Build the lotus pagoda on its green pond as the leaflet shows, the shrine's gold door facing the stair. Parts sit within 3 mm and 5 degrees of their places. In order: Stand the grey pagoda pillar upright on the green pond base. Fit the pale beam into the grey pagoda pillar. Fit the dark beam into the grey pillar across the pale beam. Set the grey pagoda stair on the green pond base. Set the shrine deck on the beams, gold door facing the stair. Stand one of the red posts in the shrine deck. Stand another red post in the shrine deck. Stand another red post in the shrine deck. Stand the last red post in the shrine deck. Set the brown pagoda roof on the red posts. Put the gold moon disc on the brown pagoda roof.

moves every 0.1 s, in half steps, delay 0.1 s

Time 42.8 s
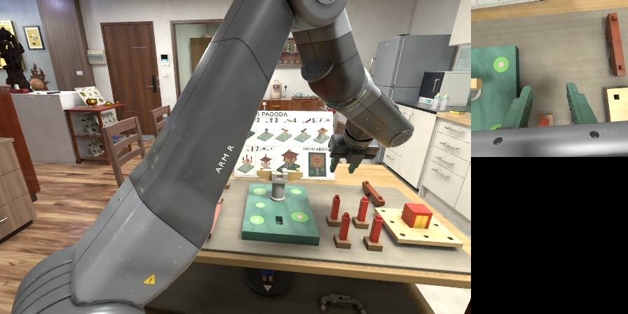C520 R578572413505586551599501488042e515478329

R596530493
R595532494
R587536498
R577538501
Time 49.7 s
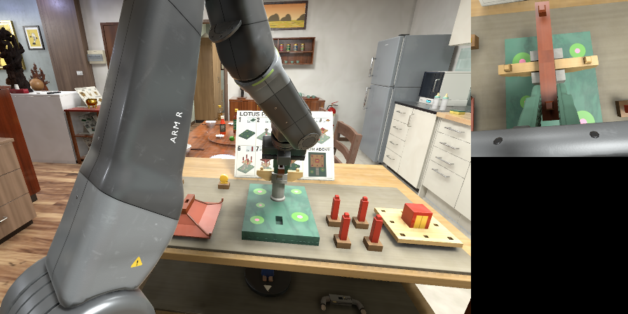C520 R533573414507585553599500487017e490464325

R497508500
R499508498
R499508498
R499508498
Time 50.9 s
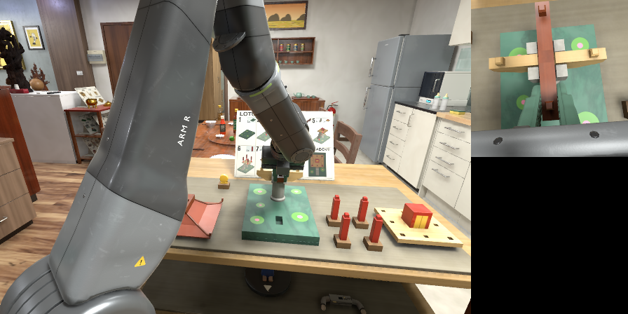C520 R533579414507585553599500487017e493466328

R499508498
R499508498
R499504498500500500500
hold
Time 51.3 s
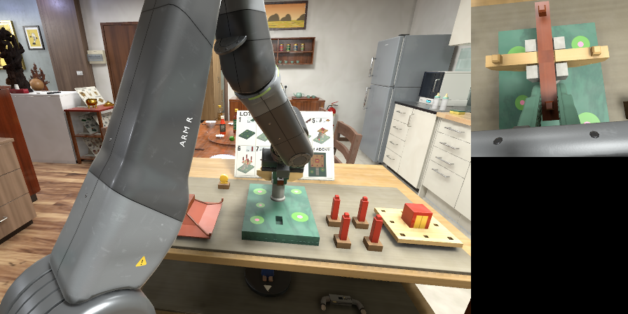C520 R533581414507584553599500487017e494467330

hold
R499498498500500500500
hold
hold
hold
R499500498500500500515
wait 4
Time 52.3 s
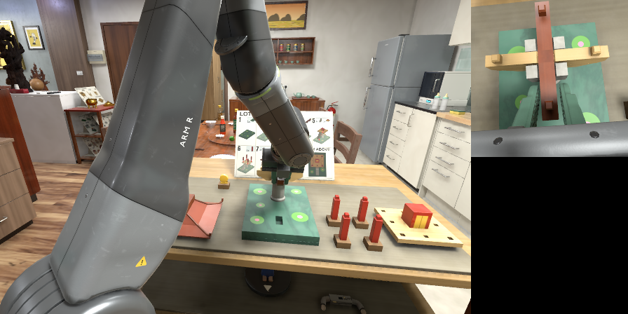C520 R533581414506584553599501487032e494467330

R497498500
R496492495
R497480487
R494468479
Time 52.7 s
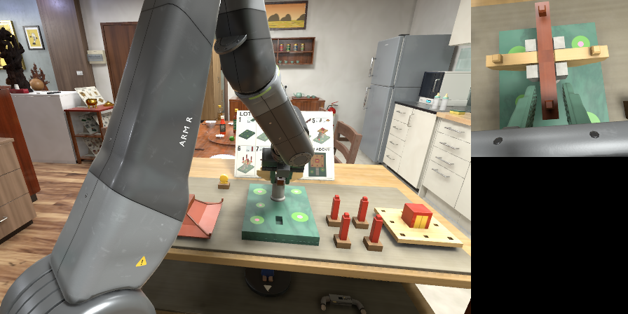C520 R533580413506585553599501487032e493467329

R490460475502502499500
R480458475503502498528
R460460478506504498500
R440466481509506498500
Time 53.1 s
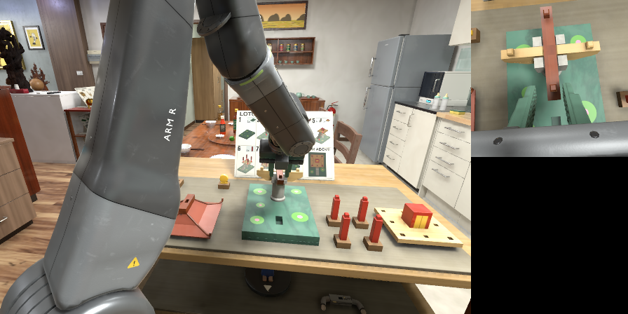C520 R531573409508584554599500486032e488462322

R421472483510506500500
R409480485511506501500
R405484489510506500500
R406488490509506498500
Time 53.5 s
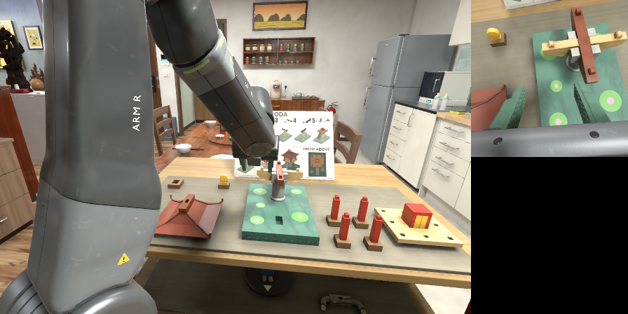C520 R512566405511579560598501481060e475457314

R410490492507504499500
R414492491507502499500
R415494493
R415496493
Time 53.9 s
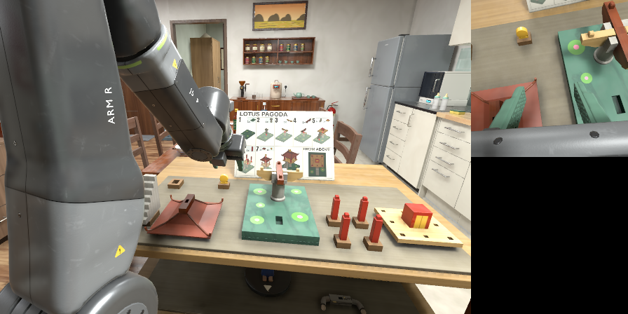C520 R495564403514576564598501478060e465455307

R414498491
R410498492
R408498493497498500500
R404500494493496501500
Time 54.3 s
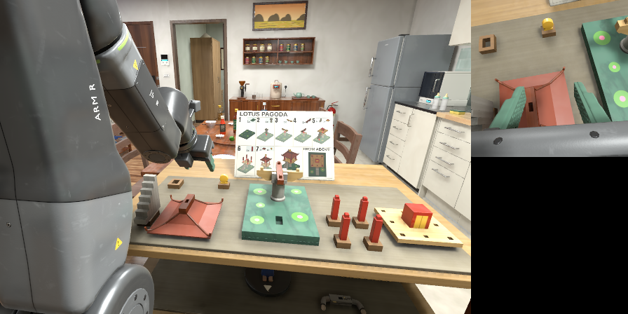C520 R473564401514575565597501478060e460455302

R397504492490494503500
R394506492488494504500
R395508493488492504500
R402510495488492504500
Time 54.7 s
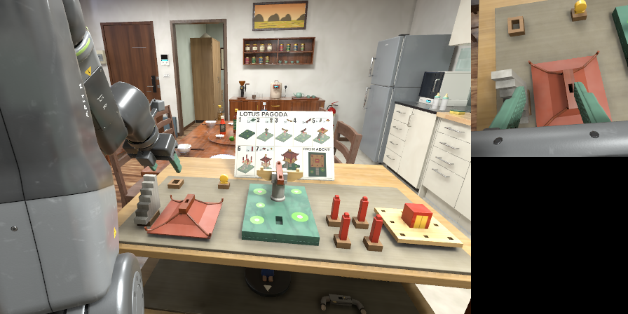C520 R450565399510580559598501482060e456454300

R419512500490494503500
R437516504491494502500
R462518507493496501500
R482518509494498499500
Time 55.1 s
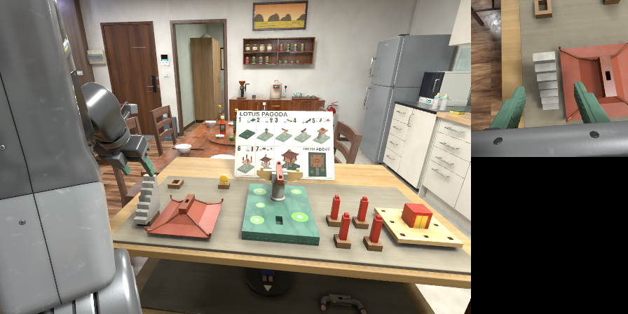C520 R434567399507584554599501486060e452455305

R495516509
R501512507
hold
hold
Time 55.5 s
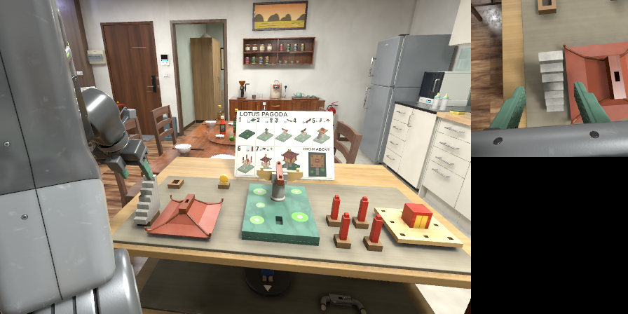C520 R432571401507585552599500487060e449456310

hold
hold
R503500500
R504500502
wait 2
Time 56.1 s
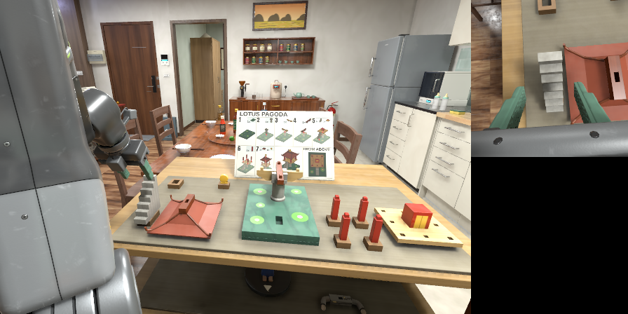C520 R432571401507585552599500487060e449456311

R505514506
R507530515
R507538522
R507542525
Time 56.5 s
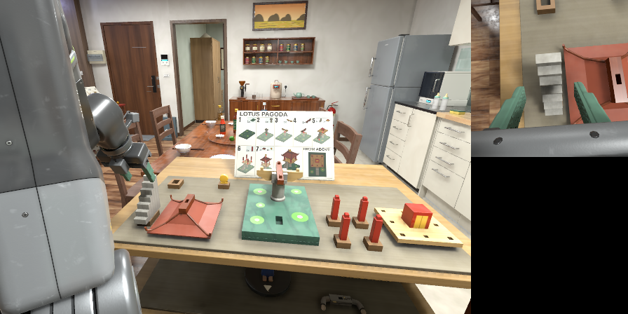C520 R433574403507585552599500487060e447457315

R507542525
R505540522
R502530516
R503520510
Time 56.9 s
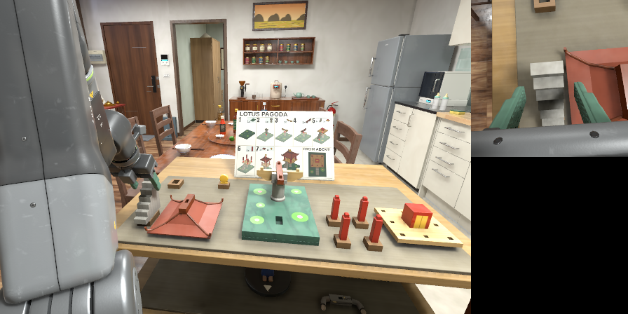C520 R434584409507585552599500487060e445461327

R502512506
R502508503
hold
hold
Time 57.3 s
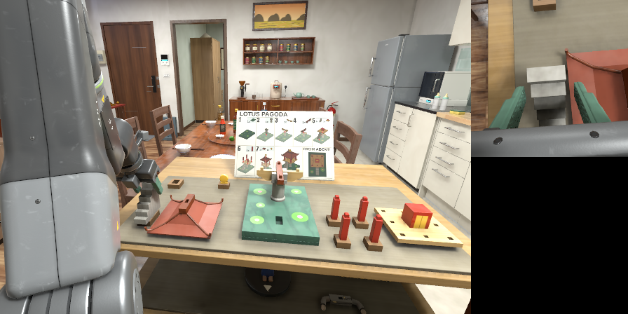C520 R434588411507585552599500487060e444462332

hold
R502498499500500500460
R502498499500500500460
R500498500500500500460
hold
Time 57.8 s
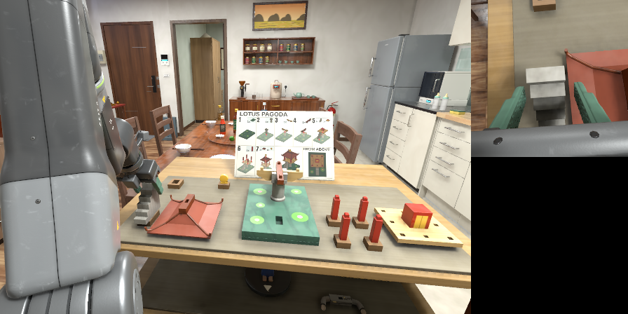C520 R434587411507585552599500487060e444462332

hold
R500500497500500500461
hold
hold
hold
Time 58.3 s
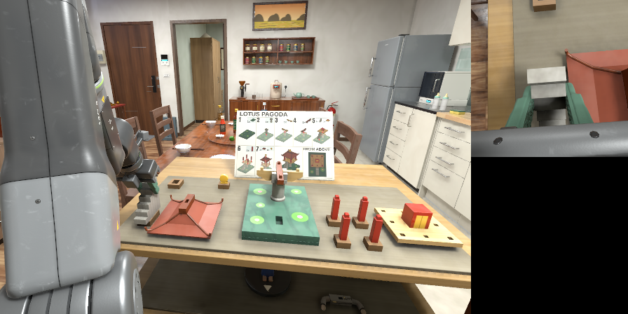C520 R434587411507585552599500487036e444462332

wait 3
R502496499
R502492499
R500488500
R499484498
R502474499503500500500
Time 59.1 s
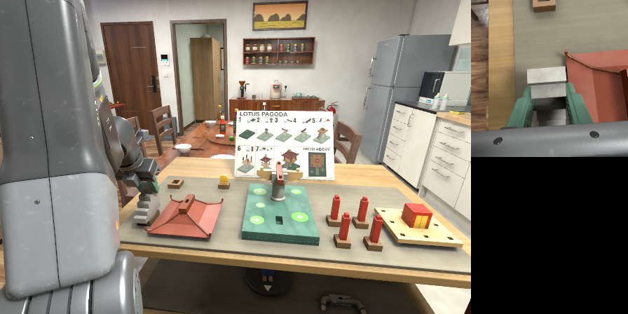C520 R434587411507585552599500487036e444462330

R504462499506500501500
R512438499512498503500
R522420498518494506500
R545424493519496505500
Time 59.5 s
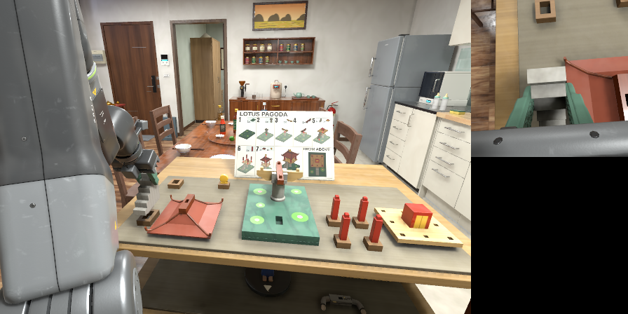C520 R435580411506584554599501487036e447459322

R564438488517500502500
R582456484512500499500
R592472481509502498500
R598482479508504497500
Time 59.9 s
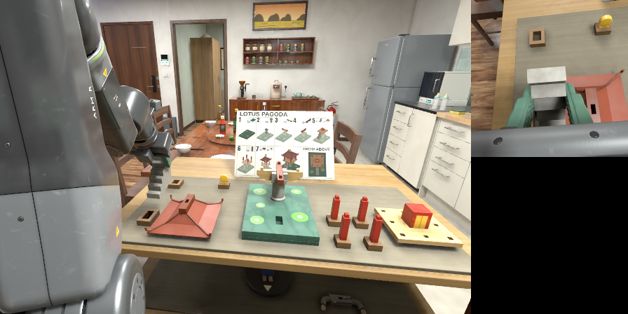C520 R446565409502576565599505490036e456455307

R599490481503504495500
R589498481
R578502482499504496500
R579504484
